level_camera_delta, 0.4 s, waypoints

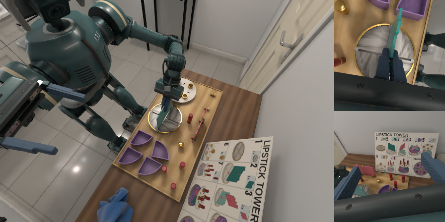R -200 270 135, 95 29 -15, -12 -10 -99, 110. L -11 582 352, -21 89 -41, -89 0 45, 4. Base. Camera 701, 0 86 50, 100 0 0

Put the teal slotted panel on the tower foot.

L500508500500500500496 B499500500
